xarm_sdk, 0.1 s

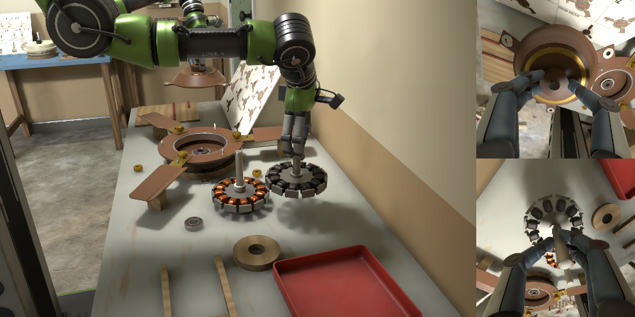R 597 -263 148, -6 -7 -100, -64 -76 10, 3, tips 0 -9 144, 12 11 146, -12 10 145. L 471 250 217, -1 4 -100, 20 -98 -4, 33, tips 0 25 145, 12 -24 147, -12 -25 146. Base. Camera 312 -995 526, 19 87 -45, 97 -23 -4
right.set_servo_cartesian([596.6, -262.6, 148.1, 174.4, 0.1, -39.8])
right.set_gripper_position(17)
right.move_thumb(0.0, -8.9, 144.0)
right.move_index(11.5, 11.3, 146.0)
right.move_middle(-11.5, 10.1, 145.2)
left.set_servo_cartesian([471.5, 249.7, 217.2, -177.7, -0.1, 11.4])
left.set_gripper_position(221)
left.move_thumb(0.0, 25.4, 144.9)
left.move_index(11.5, -24.1, 146.5)
left.move_middle(-11.5, -25.0, 145.9)
base.move(0.0, 0.0, 0.0)

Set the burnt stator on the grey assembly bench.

right.set_servo_cartesian([608.4, -316.7, 125.1, 173.8, -0.2, -43.8])
right.set_gripper_position(0)
right.move_thumb(0.0, 17.1, 128.8)
right.move_index(11.5, -10.8, 134.6)
right.move_middle(-11.5, -10.5, 134.6)
left.set_servo_cartesian([471.1, 249.7, 218.2, -177.7, -0.1, 11.4])
left.set_gripper_position(121)
left.move_thumb(0.0, -4.5, 132.0)
left.move_index(11.5, 1.8, 136.7)
left.move_middle(-11.5, 0.1, 135.9)
base.move(-0.1, -0.1, 0.0)
